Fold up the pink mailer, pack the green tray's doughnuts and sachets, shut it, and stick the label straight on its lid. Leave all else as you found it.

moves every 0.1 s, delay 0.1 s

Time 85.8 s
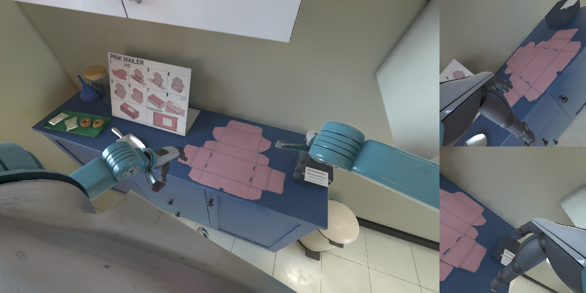C553 R559613321500600500549500587096t515488623i521606624m504606625e605561251 L460638326500600500451500413096t515512623i521394624m504394625e395590253 E529553

B505535471
B503526479
B502516487
hold
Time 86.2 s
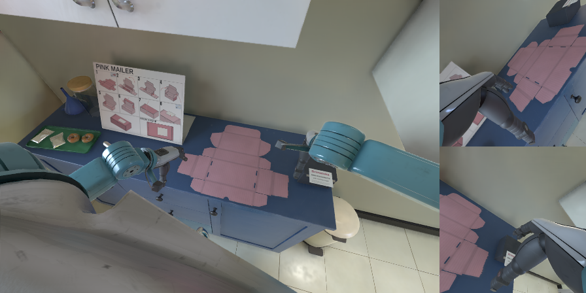C553 R559613321500600500549500587096t515488623i521606624m504606625e603561251 L460638326500600500451500413096t515512623i521394624m504394625e394590256 E529553

hold
hold
hold
hold
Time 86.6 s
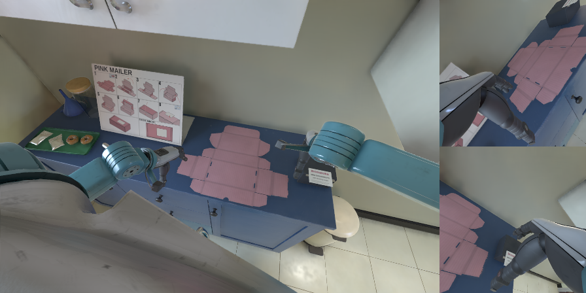C553 R559613321500600500549500587096t515488623i521606624m504606625e603561251 L459638326500600500451500413096t515512623i521394624m504394625e393590256 E529553

hold
hold
E498499
E482492
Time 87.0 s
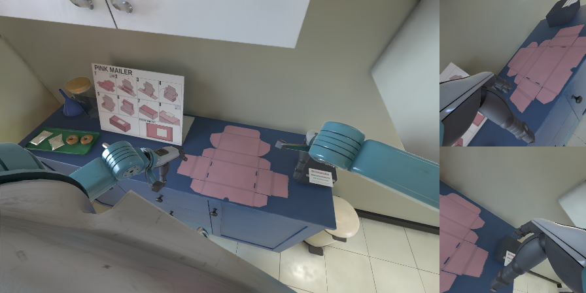C553 R558613321500600500549500587096t515488623i521606624m504606625e603561252 L459638326500600500451500413096t515512623i521394624m504394625e393590256 E529553

E456479
E433469
E428466
E446474
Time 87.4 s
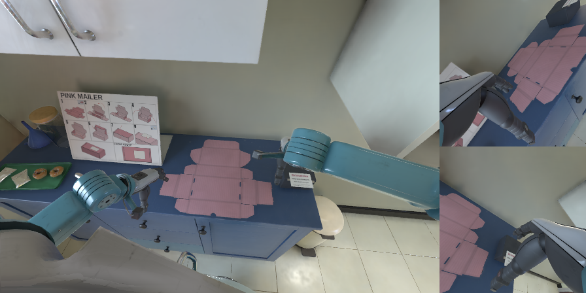C546 R533616332500600500524500597096t515488623i521606624m504606625e593563276 L435641310500600500475500403096t515512623i521394624m504394625e389593226 E514546

hold
hold
hold
hold
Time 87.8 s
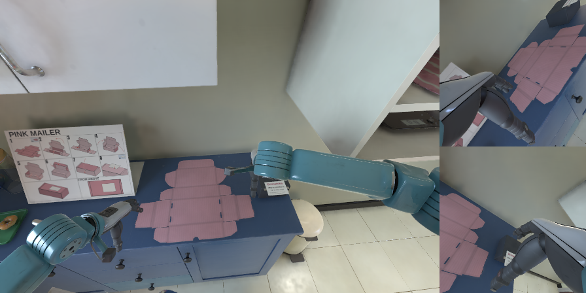C544 R525617334500600500518500598096t515488623i521606624m504606625e590564282 L430642305500600500482500402096t515512623i521394624m504394625e390594218 E510544

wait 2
R497501498498497500500t500501500i500499500m500499500 L501493505498498500500t500499500i500501500m500501500
R495503496495495500500t500506501i500494501m500493500 L503487510495495500500t500494501i500506501m500507500
R494503497494494501500t500512501i500489501m500488500 L503484512494494500500t500488501i500511501m500512500
R493503497494494501500t500515501i500486501m500488500 L503484512494494500500t500485501i500514501m500512500
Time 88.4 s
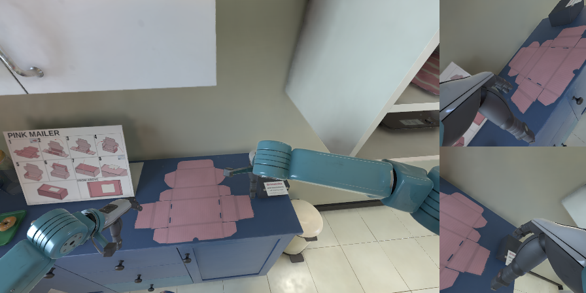C544 R524617332500600495513505599095t515492624i521601625m504602625e589564283 L430638308500600496487496401095t515508624i521399625m504398625e390596225 E510544

R493503495494494500500t500513500i500488500m500488500 L504483512494494501500t500487500i500512500m500512500
R493503495494494500500t500504500i500498500m500498500 L503483512494494501500t500496500i500502500m500502500
R494504496494494500500t500511500i500493500m500495500 L503484512494494500500t500489500i500507500m500505500
R494504496494494500500t500504500i500498500m500498500 L503484512494494500500t500496500i500502500m500502500
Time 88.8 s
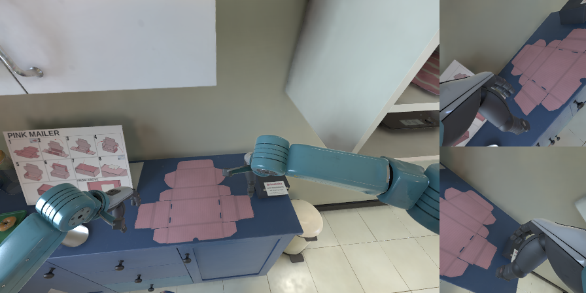C544 R521619330500599487504513599070t515505624i521590626m504591625e588563283 L432631313500599487496487401070t515495624i521410626m504409625e392599238 E510544

R494503496494494501500i500496500m500495500 L504484512494494500500i500504500m500505500
R494503496494494501500t500503500i500498500m500498500 L503484513494494500500t500495500i500503500m500502500
R494504496494494500500t501519498i500488499m500494499 L503484513494494500500t501480498i500513499m500507499
R493503496495494500500t500499500i500499500m500498500 L503485511495494500500t500499500i500501500m500501500
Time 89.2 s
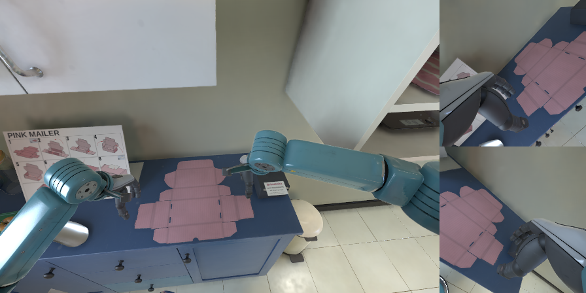C544 R519620328501597478495522597059t515512624i521584626m504587625e586563284 L433624318502598478505478403058t515487624i521416626m504414625e395600252 E510544

R496502497497496500500m500499500 L502491507497496500500t500507500i500497500m500501500
hold
hold
hold
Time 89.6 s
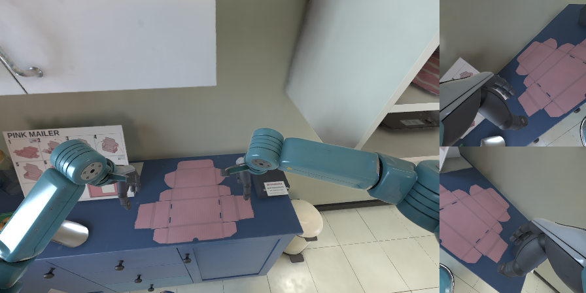C544 R517621327503597474491526596059t515510624i521584626m504585625e585563285 L434621320503597475509474404059t515490624i521416626m504416625e396600256 E510544

hold
R500504501e500501501 L500504500e500504501
R500511500e501505503 L500511500499500500500e500510501
R500518500e501511505 L500518500e500517501
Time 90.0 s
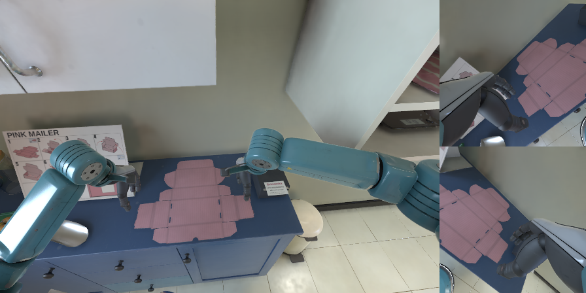C544 R517622327503597474491526596060t515510624i521584626m504585625e585562285 L434621319503596474509474404059t515490624i521416626m504416625e396600256 E510544

R500524501e501515505 L500524501e500521500
R500527500e501518505 L500527500e499523498
R500525500e501520505 L500526500e499522499
R500523500e502520505 L500522500e499522500
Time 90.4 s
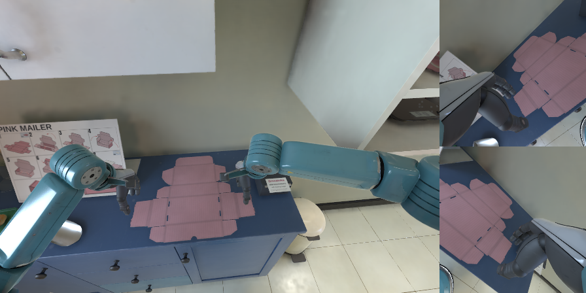C544 R517623325503597474491526596060t515510624i521584626m504585625e585561285 L433623317503596474509473404059t515490624i521416626m504416625e396601253 E510544

R500520500e502519505 L500520500e499521502
R500521500499500500500e502520505 L500521500e499522501
R500523500e502520505 L500522500e500522501
R500522500e502519505 L500522500e500522501
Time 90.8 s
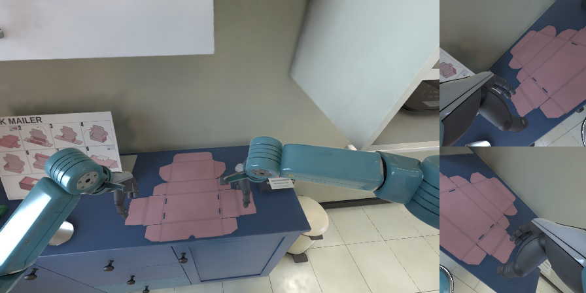C544 R516623322503596474491527596060t515510624i521584626m504585625e585559284 L433623314503596474509474404059t515490624i521416626m504416625e395599250 E510544

R500520500e502519505 L500521500e499521501
R500520500e502519506 L500520500e499521501
R500517500e503517506 L500517500e499520503
R500511500501500500500e503512506 L500511500e499517504
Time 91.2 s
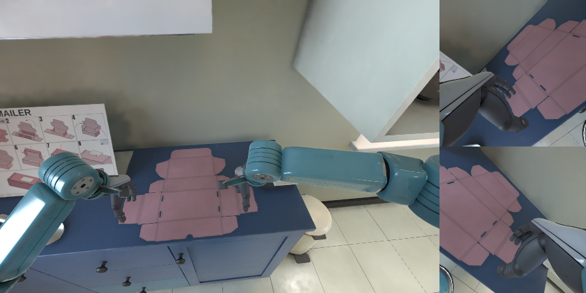C544 R516622319502596474491527596060t515510624i521584626m504585625e586559284 L432622312503596474509474404059t515490624i521416626m504416625e394600248 E510544

Re502504504 Le499509503
hold
hold
hold
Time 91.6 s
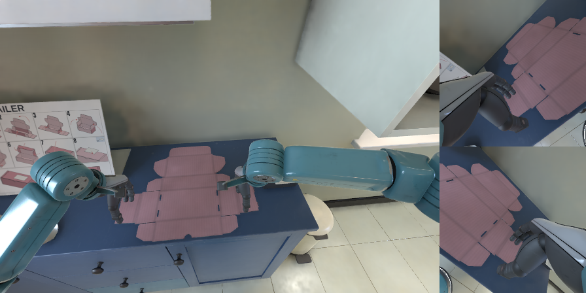C544 R516620318503597475491526596060t515510624i521584626m504585625e586557284 L432620311503597474509474404059t515490624i521416626m504416625e393600248 E510544

R500501500
R500503504 L500503504
R497511520 L498511520
R495519537 L496520537
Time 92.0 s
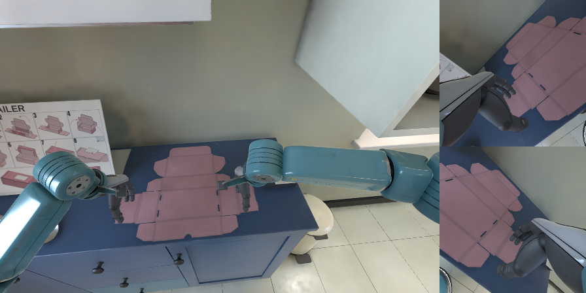C544 R515622322503597474491526596060t515510624i521584626m504585625e584558285 L432622314503597474509474404059t515490624i521416626m504416625e394600250 E510544

R494523546 L496524545501500501500
R495523543 L496523542
R497519527 L498519526
R499516512 L499516511
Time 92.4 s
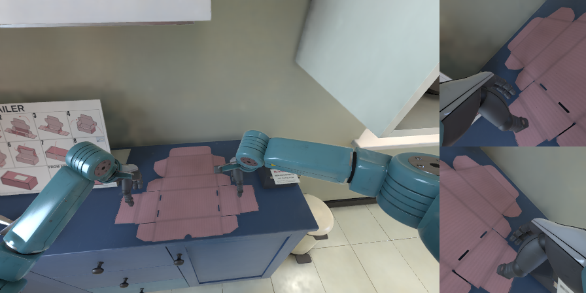C544 R513632338503596474491526596060t515510624i521584626m504585625e574562286 L430632330502597474509474404059t515490624i521416626m504416625e398601258 E510544

R500514504 L500514503
R500513501 L500512500
R499508500500500500500 L500508500
Li500498500
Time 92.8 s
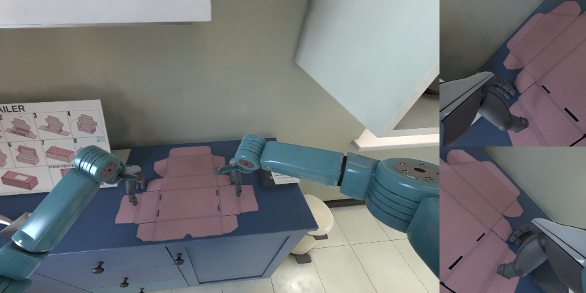C544 R513635340502597475491525596059t515510624i521582625m504584625e572564287 L430635332502597476509476403058t515490624i521418625m504416625e398601258 E510544

Ri501503500
Li500496500
R500505497498500500500i501504500 L500505498
R499503495i501505500 L502503495
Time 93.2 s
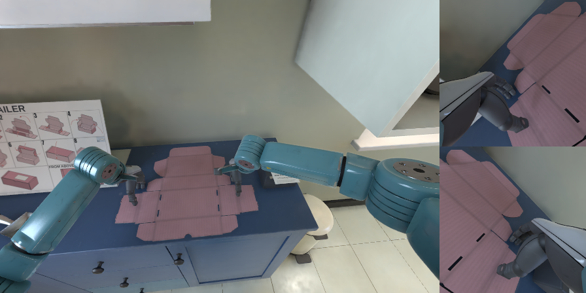C544 R513635339502597476491525597059t515509624i521583625m504585625e572564286 L430635332502597477509476403059t515491624i521418625m504416625e398601257 E510544

R498502493 L503501493i501495501m500499501
R497501491i501504500m500500501 L504501492
R498502489 L504502489
R499502481 L504503481
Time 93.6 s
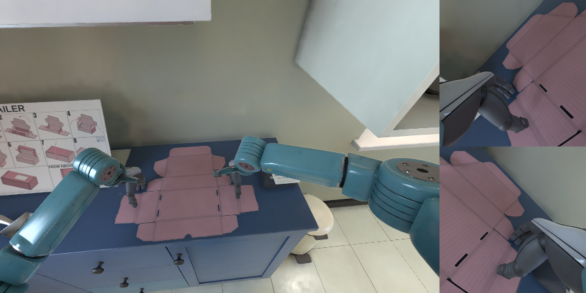C544 R512635336502597475491525596062t515509624i521588625m504585626e574563286 L432634329502597476510476403062t515491624i521412626m504415626e398602255 E510544

R501502472i501498501 L502503472i501502500m500501499
R501502468m500500499 L501503468i500504500
R501502468i500496501 L500503468i500505500
R501503468i500496500 L500503469498501500500
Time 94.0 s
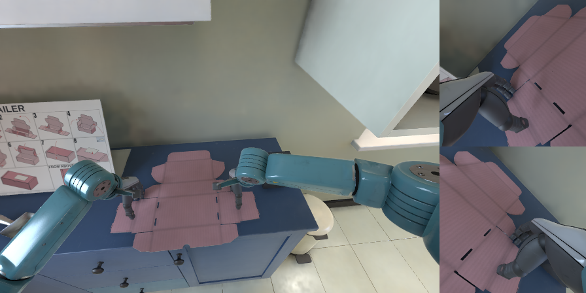C544 R512635325502597475491525596062t515509624i522587626m504584625e580564284 L432635317502597476509476403061t515491624i522413626m504416625e395602246 E510544

R501503469i499496500 L500503469i500504500
R502502469 L501503469
R501502471i499497500 L501502472i499504499
R501502482 L500502482i499503500
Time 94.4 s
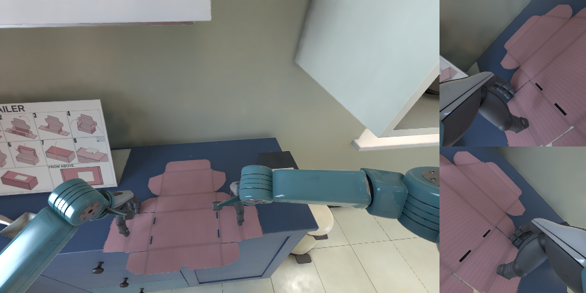C544 R513635312502597475491525596060t515509624i521584626m504585625e584565282 L433635304502597476508476403059t515491624i521417625m504416625e393601235 E510544

Ri500498500
hold
Ri500499500
R500499499t500497500i500503500m500503500 L499500499
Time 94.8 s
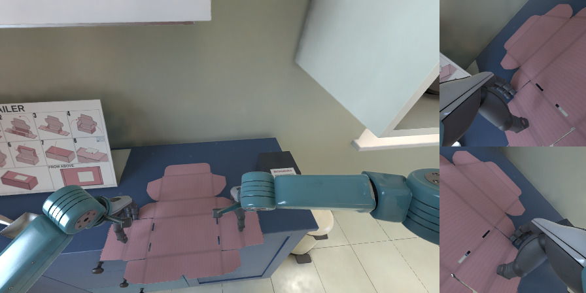C544 R513635311502597475491525596060t515509624i521583625m504585625e584565282 L432635304502597476508476403059t515491624i521417625m504416625e392600234 E510544

R500490502t500494500i500507500m500506500 L499495500i500499500
R500480505500497500500i500508500 L498490501
R498478502503487501500i500504500 L497486502
R495482497505477502500 L498486502i500499500
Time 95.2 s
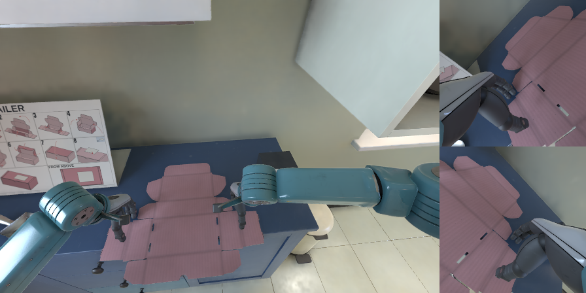C544 R512627312504597477478523595072t515504624i521590626m504590625e586561283 L432630304502597475509475404059t515491624i521417625m504416625e392600236 E510544

R494484495506473502500 L498486502
R494484494506472502500 L498486504
R495484494506472502500 L498488507
R496486494505474502500 L498490508
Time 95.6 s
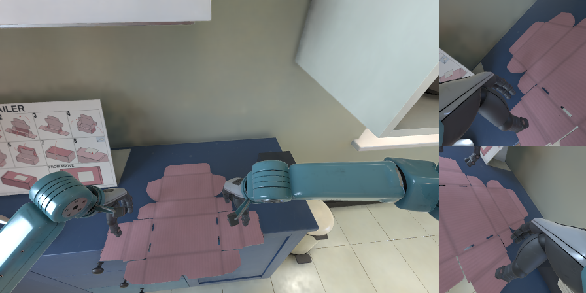C544 R510621310508599488445515582072t515503624i521590626m504590625e590556282 L431626306502597475509475404060t515491624i521416625m504416625e391599240 E510544

R497492497503484501500 L499494505
hold
hold
hold
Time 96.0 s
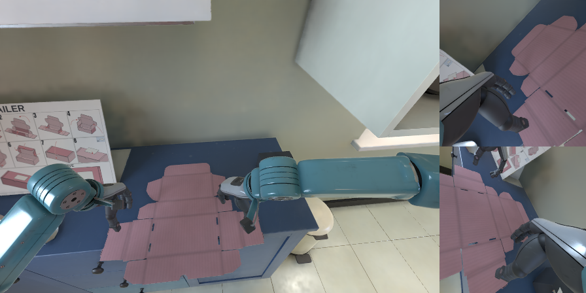C544 R509619309509599492434512574072t515503624i521590626m504590625e592554282 L431624307502597475509475404060t515491624i521416625m504416625e391599242 E510544

hold
hold
L500501500
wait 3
R499501498499500501500
R494503491495502505500
R486505479488505511500e503511496
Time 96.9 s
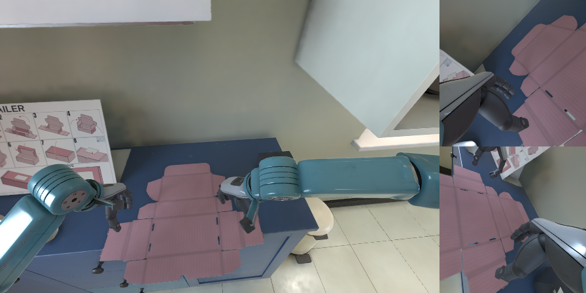C544 R509620309508599490434512574072t515503624i521590626m504590625e592555281 L431624307502597475509475404060t515491624i521416625m504416625e391599242 E510544

R477507465479509517500e503512496
R469505453470514522500e503515495
R462497445461519527500e503520492
R458486443453524530500e504524489
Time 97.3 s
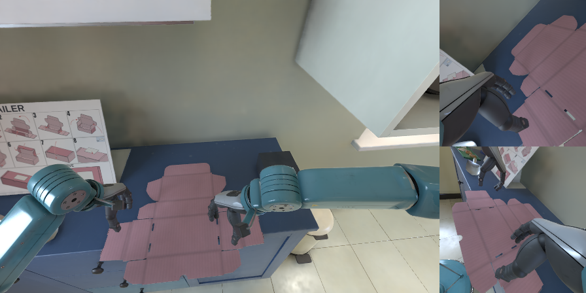C544 R494620288471583452444526579072t515503624i521590626m504590625e593561279 L431624307502597475509475404060t515491624i521416625m504416625e391599242 E510544

R457474448445528531500e504526487
R461465460437533531500e504528485
R468459477431536529500e505528483
R478461496427537526500e504529481
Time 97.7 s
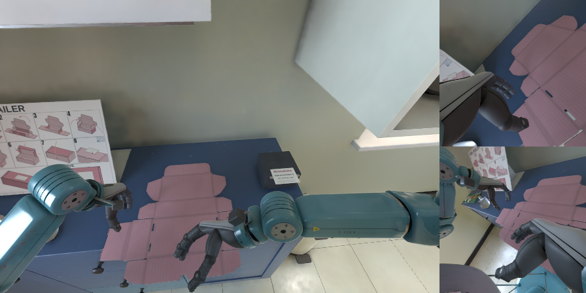C544 R477606271425514435456563564072t515503624i521590626m504590625e595573273 L431624307502597475509475404060t515491624i521416625m504416625e391599242 E510544

R488472514425538524500e504528479
R499488526425537521500e503527478
R508505531428535518500e503525478
R516520529434533515500
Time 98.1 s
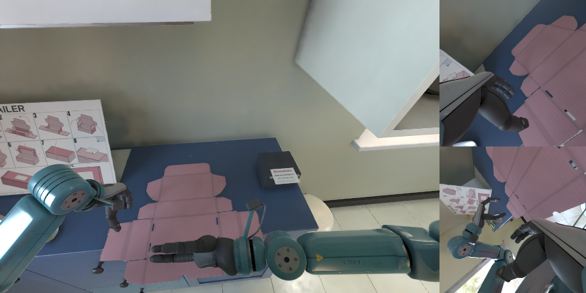C544 R473594280415449509448586501072t515503624i521590626m504590625e596584264 L431624307502597475509475404060t515491624i521416625m504416625e391599242 E510544

R520532523441531512500e502518481
R520536515449527509500e501515484
R519535508459522507500e501511487
R516529502470517505500e501508490
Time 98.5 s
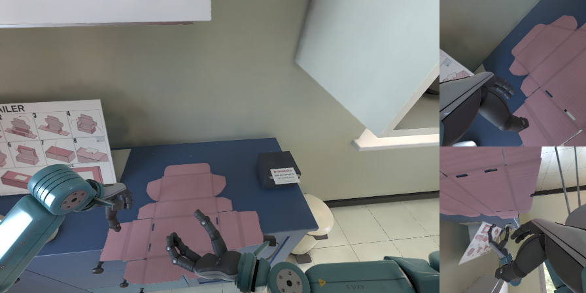C544 R482608291442474577427559465072t515503624i521590626m504590625e597590257 L431624307502597475509475404060t515491624i521416625m504416625e391599242 E510544

R510519499482511502500
R504509499491505501500
hold
hold
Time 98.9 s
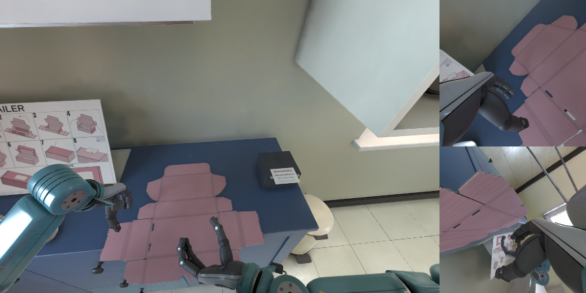C544 R487616292454492589420547463072t515503624i521590626m504590625e597592255 L431624307502597475509475404060t515491624i521416625m504416625e391599242 E510544

R500500501499500500500 L501500502499500500500
R499501503490504500500 L505496514496501500500e501497524
R497502506481508500500 L509492526493503500500e498489544
R496503507476510500500 L510490532492503500500e496482553
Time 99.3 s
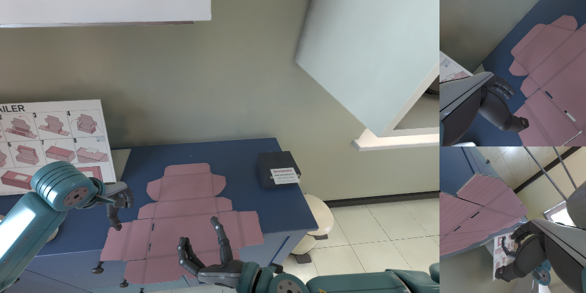C544 R486617293458501591418543462072t515503624i521590626m504590625e595590259 L432623311502596471507471405060t515491624i521416625m504416625e391597252 E510544

R495503507475510500500 L510490533492503499500e498480551
R496503505475510500500 L510489532492503499500e502479547
R497503503474510500500 L511489532492504499500e506478544
R497504500474510500500 L511489532492504499500e510478541
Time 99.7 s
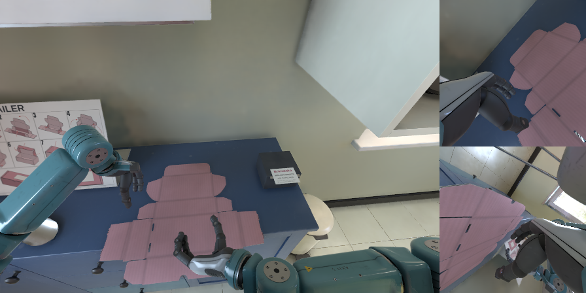C544 R485620295471534589412529461072t515503624i521590626m504590625e590586267 L437618324500591459503459409060t515491624i521416625m504416625e392588272 E510544

R497505498475510500500 L511489533492503499500e513477539
R498505498475510500500 L511490532492503500500e515477537
R498505498474510500500 L511491532493503500500e517478534
R498505497474510500500 L511495532496503499500e521484528
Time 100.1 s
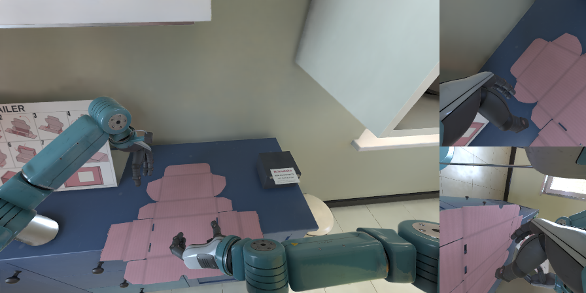C544 R485623294485569571406513467072t515503624i521590626m504590625e585583272 L442614339498584446498446416060t515491624i521416625m504416625e399578289 E510544

R498506495475511501500 L512500532e524491522
R498506492475511501500 L513504531500500500500e526494520
R499507492475510500500 L514505531
R499507493475510500500 L514506531
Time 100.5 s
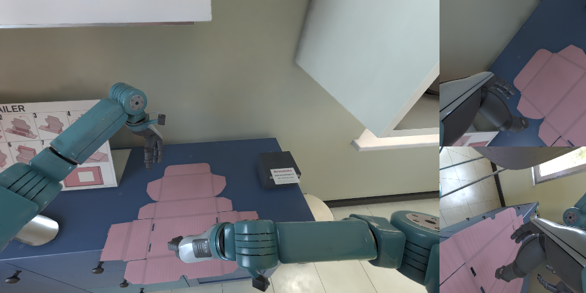C544 R484626290493588547402503478072t515503624i521590626m504590625e582582274 L446614351498583445496445417060t515491624i521416625m504416625e410575298 E510544

R498509492476509500500 L513507529
R494517491482507500500 L510512525
R491524491490504501500 L508518520
R493523493496502500500 L505523513
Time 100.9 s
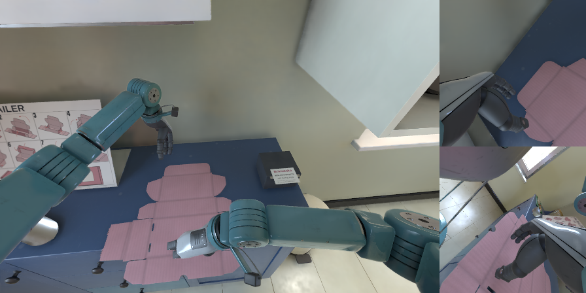C544 R483632286497598519401498490072t515503624i521590626m504590625e579585273 L451618362497583445496445417060t515491624i521416625m504416625e421571304 E510544

R498516497 L503525506
R500508500500500500500 L501523501
R501504500 L500519498
L501510492
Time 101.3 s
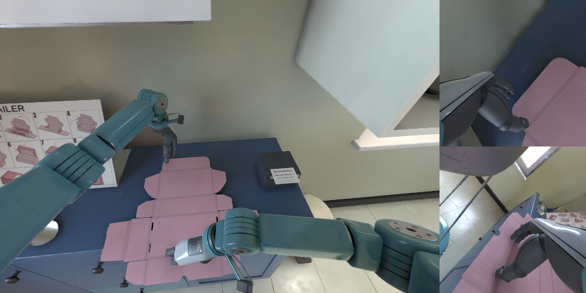C544 R482638285497599517400498491072t515503624i521590626m504590625e578587271 L453629364497584445496445417060t515491624i521416625m504416625e425574304 E510544

R500500500 L501503486
L501499484
L501498485
L501497490
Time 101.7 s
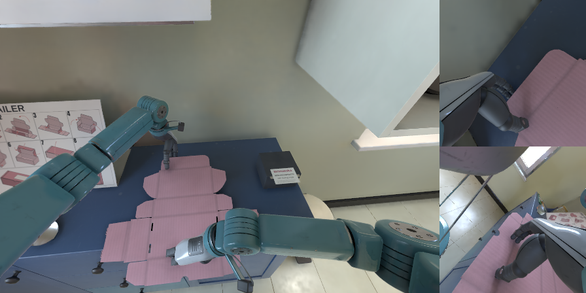C544 R482638285497598517400498491073t515503624i521590626m504590625e578587271 L453629358497584446497446416060t515491624i521416625m504416625e419578300 E510544

L501496494
hold
Rt500501500 L500499499
hold
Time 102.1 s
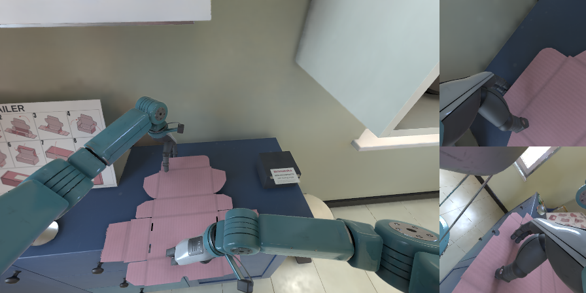C544 R482638285497598517400498491072t515503624i521590626m504590625e578587271 L453628357497584445497445416060t515491624i521416625m504416625e418578299 E510544

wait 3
R500491503511500502500
R500482507522500504500
R499486510527501504500
R499495512527502504500
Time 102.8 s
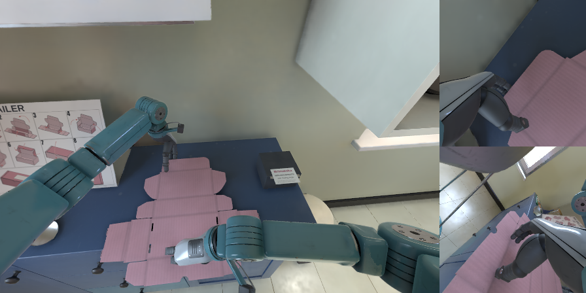C544 R481633288493591541401497491072t515504624i521590626m504590625e580590269 L453628357497584445496445416060t515491624i521416625m504416625e418578299 E510544

R499500513527502504500
R499500514527501504500
R498500514527501503500
R499502514527501503500
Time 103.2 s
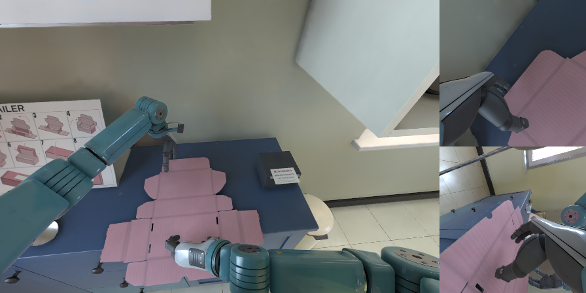C544 R481632294490571569401495491072t515504624i521590626m504590625e581598259 L453628357498584445496445416060t515491624i521416625m504416625e418578299 E510544

R499505513524501503500
R499509510519501503500
R499513505513501502500
R500515502507500501500
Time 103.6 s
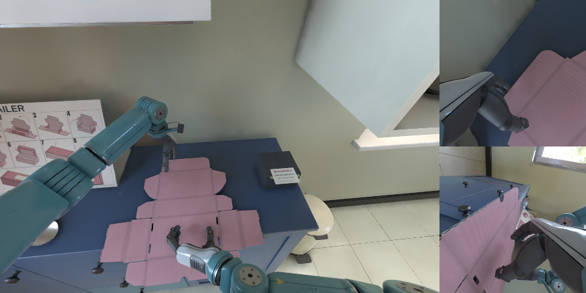C544 R480634300489546588401493491072t515504624i521590626m504590625e580605248 L453628357498584445496445416060t515491624i521416625m504416625e418578299 E510544

R500515501503500500500e497505492
R500514501t501500500e497503495
R501511500e498502497
Rt505500500e500501499
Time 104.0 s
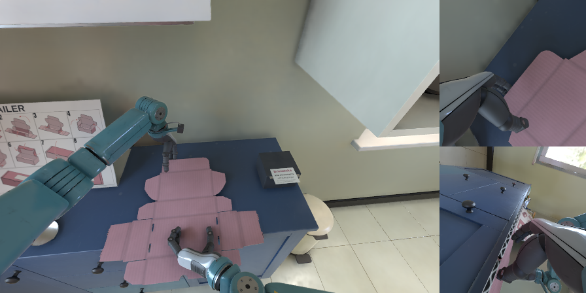C544 R480638300488541590401493490072t510503624i518590625m504590625e579607245 L453628357497584445497445416060t515491624i521415625m504416625e418578300 E510544

Rt507500500i505501500
Rt508500501
Rt509500501i506501500 L500497499
Rt510501501 L499483495502502500500
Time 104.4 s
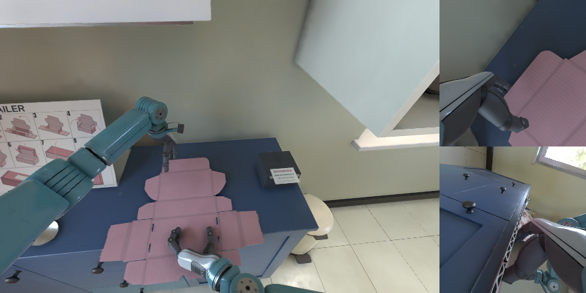C544 R480638300488541591401493491072t510503624i518590625m504590625e579607245 L453628356497584445497445416060t515491624i521415625m504416625e418578299 E510544

Rt511500501i507501500 L499468490504504499500
Rt512501501i506501501 L499460484506508499500
Rt513501501 L499458479506512499500e475492493
Ri506501501 L499458473506517499500i501502500
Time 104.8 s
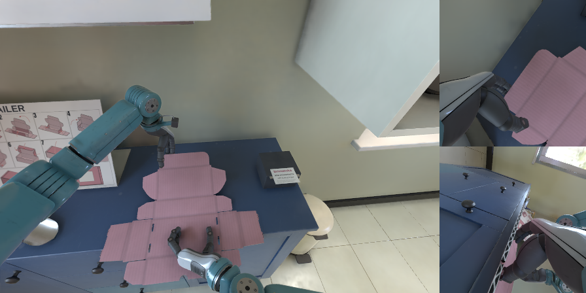C544 R480638300488541591401493490072t511503624i519590625m504590625e579607245 L453610349492589455484454413061t515491624i521414625m504416625e409577297 E510544

Rt514501500i507501500 L498460469506520498500i501503500e471486491
L498465465507520497500e468484488
Rt507504500i503498500m500498500 L499469461507520497500e469487485
Rt504510500i501494500m500496500 L499474458507521496500i500503501
